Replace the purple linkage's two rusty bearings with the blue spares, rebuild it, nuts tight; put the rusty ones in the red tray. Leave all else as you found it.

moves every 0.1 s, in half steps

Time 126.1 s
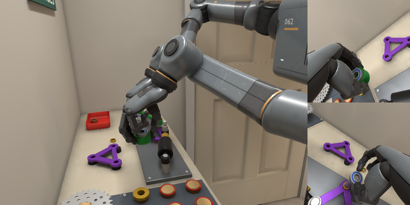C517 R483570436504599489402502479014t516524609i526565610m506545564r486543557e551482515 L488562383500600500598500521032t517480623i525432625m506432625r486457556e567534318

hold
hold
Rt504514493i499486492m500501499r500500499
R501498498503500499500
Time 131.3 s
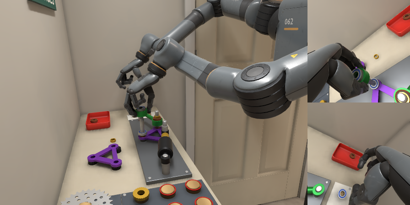C517 R469561499501599488400500496023t517519608i526573609m506544575r487541566e573476529 L484564436500600500598500521031t517480623i525432625m506432625r486457556e551529362

hold
L502500501499500502500
L501506503
L499508502497500501500
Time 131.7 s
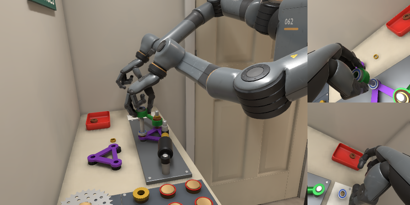C517 R469561498501599488400500496023t517519608i526573609m506544575r487541566e573476529 L484565437500600499598501521031t517480623i525432625m506432625r486457556e551529362

L499508502497500503500
L500508500
L500510500
L501510498
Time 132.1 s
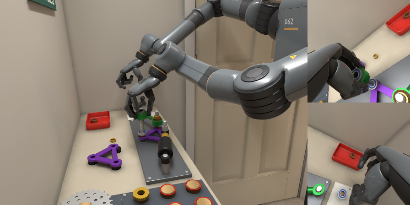C517 R469561498501599488400500496023t517519608i526573609m506544575r487541566e573476529 L484567437498600498598502521031t517480623i525432625m506432625r486457556e552530362

L500510500
L500506500
hold
hold
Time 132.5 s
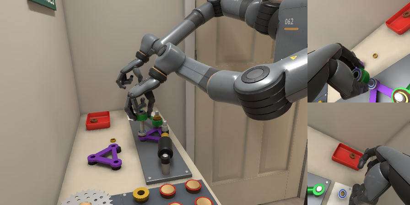C517 R469561498501599488400500496023t517519608i526573609m506544575r487541566e573476529 L484568437498600498598502521031t517480623i525432625m506432625r486457556e552530362

L500524500
L500544500
L500552500
L500544500
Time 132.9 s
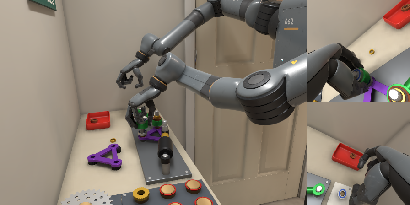C517 R469561498501599488400500496023t517519608i526573609m506544575r487541566e573476529 L484577437498600498598502521031t517480623i525433625m506432625r486457556e554533363

L500534500
L500520500
L500514500e498498499
L500516500500496500500
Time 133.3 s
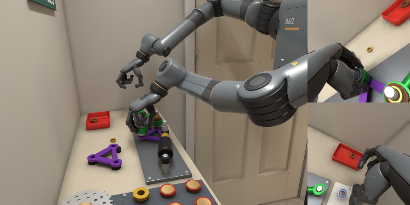C517 R470561498500599488400500496023t517519608i526573609m506544575r487541566e573476529 L484580437497600498598503521031t517481623i525433625m506432624r486457556e554534363

L500518500501484498500
L498520499501476498500
L500522500501494498500
L500522500499520497500t506453480i498524491m500523489
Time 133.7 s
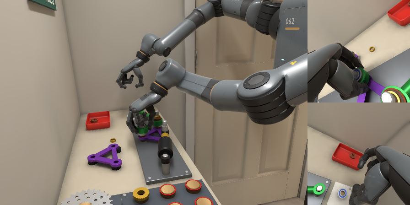C517 R470561498500599488400500496023t517519608i526573609m506544575r487541566e572476529 L484581437497600498596503527031t516481623i525433625m506432624r486457556e555534365

L500522500499534497500
L500524500501532498500
L500526500499506502500
L501528498498480506500
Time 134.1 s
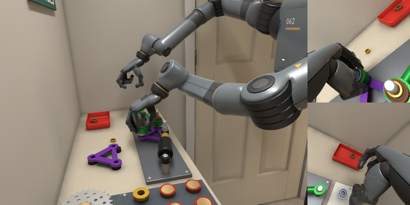C517 R470560498500599488400500496023t517519608i526573609m506544575r487541566e573476529 L484581437494600498599506516031t514481623i525433624m506432624r486457556e554535361

L499528497498468499500
L497530497501470490500
L497532497503492484500
L497532497503518484500e497500484
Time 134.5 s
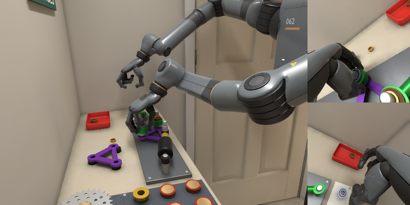C517 R470560498500599488400500496023t517519608i526573609m506544575r487541566e573476529 L484581437499600499597501526031t511481623i525434624m506432623r486457556e555535366

L499534496500530494500e498504468
L503536497499528504500e502510467
L503534499499504502500
L501532498499482497500
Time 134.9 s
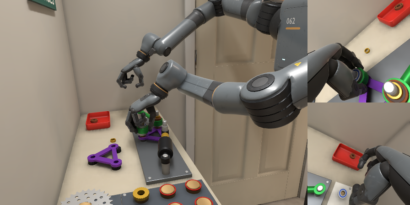C517 R470560498500599488400500496023t517519608i526573609m506544575r487541566e572475529 L484581437496600499599504516031t513481623i525434624m506432623r486457556e554534361

L501524498499484496500
L501516496
L501514496
hold
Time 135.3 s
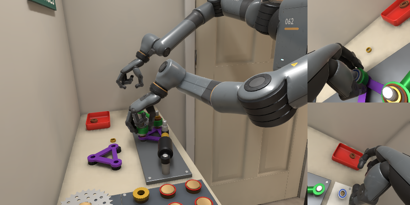C517 R469561498500599488400500496023t517519608i526573609m506544575r487541566e573476529 L484581437497600499598503521031t512481623i525434624m506432623r486457556e554535363

hold
hold
L501506498
L501498498
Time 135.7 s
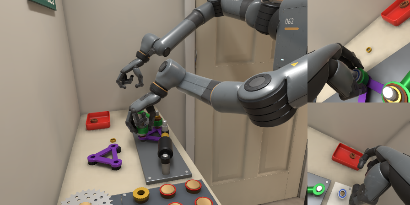C517 R469561498500599488400500496023t517519608i526573609m506544575r487541566e573476529 L484581437498600499598502521031t513481623i525434624m506432623r486457556e554535363

L501486498
L501472498
L501464498
L503468499
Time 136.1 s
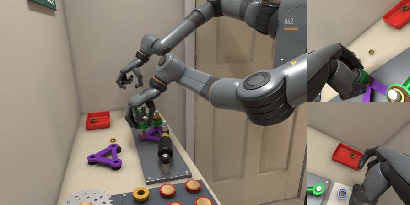C517 R469561499501599488400500496023t517519608i526573609m506544575r487541566e573476529 L484575437498600499598502521032t514481623i525434624m506432624r486457556e554533363

L501482498
Lt507453481
hold
hold
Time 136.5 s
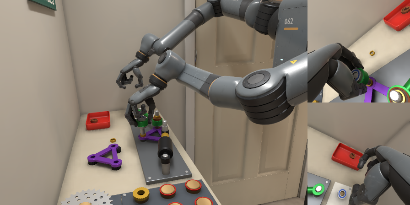C517 R469561499501599487400500496023t517519608i526573609m506544575r487541566e573476529 L484574437498600499598502521031t513481623i525434624m506432624r486457556e553533363

hold
L501510498
L501522498
L501528498
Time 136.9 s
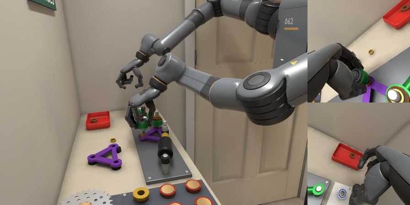C517 R469561499501599488400500496023t517519608i526573609m506544575r487541566e573476529 L484577437498600499598502521031t512481623i525434624m506432624r486457556e554534363

L501528498
L501522498
L501518498
L501518498
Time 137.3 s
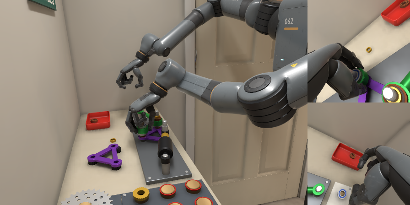C517 R469561499501599488400500496023t517519608i526573609m506544575r487541566e573476529 L484581437498600499598502521031t512481623i525434624m506432624r486457556e555535363

L501520496500496500500
L501522496498484499500e501500515
L499524496499476497500
L499526496499494497500
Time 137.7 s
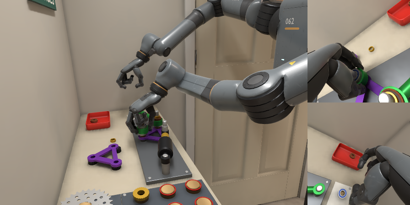C517 R470561499500599488400500496023t517519608i526573609m506544575r487541566e572476529 L484581437497600498595503531031t510481622i525435624m506431624r486457556e555534366

L501528496499520497500t511453480i498522491
L502528494501534496500
L501530496501532496500
L499530496499506496500
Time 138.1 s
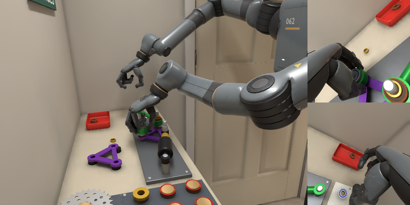C517 R470560498500599488400500496023t517519608i526573609m506544575r487541566e572476529 L484581437497600499599503511031t511481623i525434624m506432623r486457556e555535361

L499528496499480497500
L499520496499480497500
L500512494
L500506494
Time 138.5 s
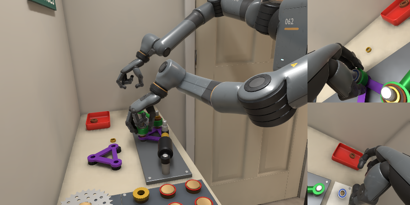C517 R469561499500599487400500496023t517519608i526573609m506544575r487541566e573476529 L484581437498600498598503521031t510481622i525435624m506432623r486457556e555535364

L501502496
L501502496
L501502496
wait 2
L501500498
hold
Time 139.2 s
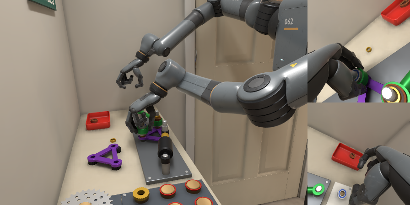C517 R469561499501599488400500496023t517519608i526573609m506544575r487541566e573476529 L484581437498600498598502521031t511481623i525434624m506432624r486457556e555535364

hold
hold
L501498498
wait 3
R494500468500498500500t500504500i500497500 L501500498t506465490i499516495m500518494
R485502436500494500500t500503499i500497499 L501496498t502489499i500505499m500505499
R478502408500492500500t501512497i499489496m500500498r500500498 L501472498t500501500i500499500m500500499
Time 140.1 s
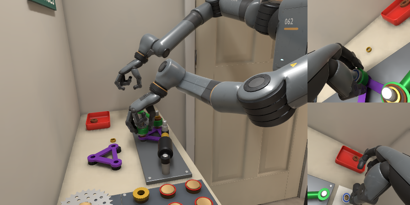C517 R468561492501599487400500494019t517522608i526571609m506544575r487541566e569476528 L484581437498600498598502521033t511481623i525434624m506431624r486457556e555535364

R473504390500490500500t500503500i500497500m500500501r500500501 L501446496t500501500m500499500
R472502381502490501500t501506499i500494499m500500499r500500499e434504457 L503436497t500501499i500499499m500499499
R471504383502490501500t499495501i500503502m500500501r500500501 L505438491500504500500t500501500i500498500m500498500
R471504389499490502500t500500499i500498500 L516444453501526504500t501504500i501495500m500494500r500501502
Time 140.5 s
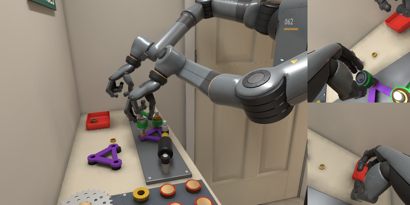C517 R462562467502599488401500486010t518528607i526565607m506544574r487541566e556477519 L484568436498600498598502520037t511484623i526431624m506429624r486457556e553532362

R475506397500490500500t499497501i500503502 L528450408501550511500t503507501i501488501m500488501r500501505e513508353
R477522404500492500500t500499501 L535462387502558513500t504510500i501484500m500484500r500502506e533504330
R481546411499492502500i500503501 L538474386503558511500t504513500i502482500m500483500r500502506
R487576443 L536482392503556511500t503515500i502482500m500482500r500501505
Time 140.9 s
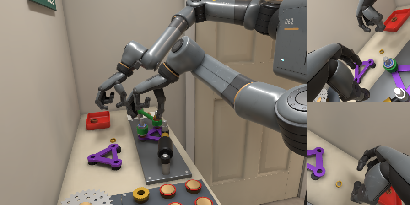C517 R457568445503599488402501479014t517525608i526568609m506544575r487541566e544482508 L491559414488599502597512481065t515494623i527414625m506412624r487460563e560533329

R494598481 L533486399503556509500t502516499i501486500m500482500r500500504
R497596503e484560486 L533486399506556508500t501513498i501489499m500487500e592456370
R502576507 L534484398508556509500t500508499i501492499m500493500e594432382
R501546503 L533484399508552507500i501494499m500497500e590416401
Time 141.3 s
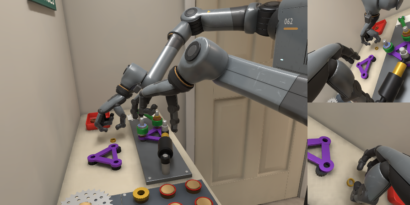C517 R456587443503599488402500479015t517525608i526568609m506544575r487541566e540494503 L498556392482598511580521443096t517512622i529397624m506394625r487460566e580524301

R502520501 L530486409509548505500t500501500
L523486417509544505500e566420448
L521488423509540505500e557454468
L521488425509540503500e549486480
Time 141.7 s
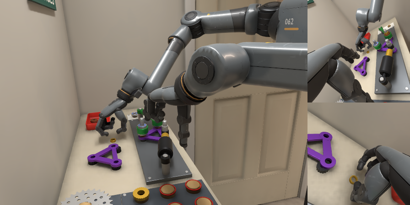C517 R456590443503599488402500479015t517525608i526568609m506544575r487541566e540496503 L504553374483596522556528422096t517513622i529394623m506393625r487460567e595509289

L518486432509538503500e533502490
L516488444510532501500
L511492461506520500500
hold
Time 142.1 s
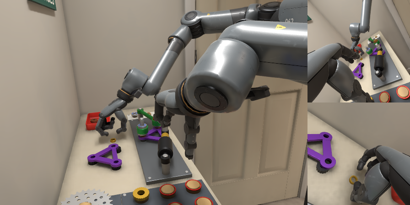C517 R456589443503599488402500479015t517525608i526568609m506544575r487541566e540496503 L508551362486594531537534413096t517513622i529394623m506393625r487460567e600510287

L501498496501502498500
L500500500
L498500499500500500500
hold
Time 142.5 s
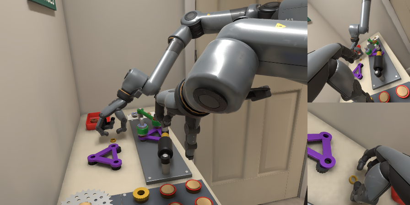C517 R456590443503599488402500479015t517525608i526568609m506544575r487541566e540496503 L508551361487594531536534413096t517513622i529394623m506393625r487460567e600510287

hold
hold
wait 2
R498518499
R496538499
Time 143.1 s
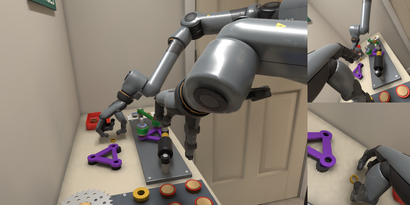C517 R456592443503599488402500479015t517525608i526568609m506544575r487541566e540497503 L508550361487594531536534413096t517513622i529394623m506393625r487460567e600510287

R496538499
R498524499
R502512501
hold
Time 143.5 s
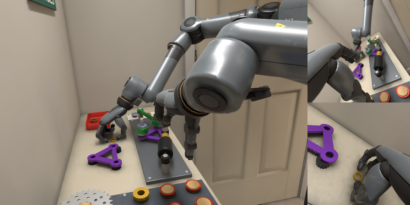C517 R456597443503599488402500479014t517525607i526568609m506544575r487541566e539502501 L508550361487594531536534413096t517513622i529394623m506393625r487460567e600510287

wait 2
R500502500t500499500
hold
Rt500504500i500495500
hold
Ri500495500
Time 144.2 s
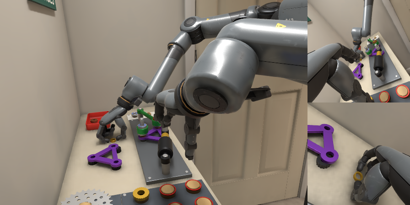C517 R456597442503599488402500479010t517527607i526565609m506544575r487541566e539502501 L508550361487594531536534413096t517513622i529394623m506393625r487460567e600510287

Ri500495500
Rt500502500i500495500
Rt500499500i500499499
Rt500502499i500498498m500500497r500500498
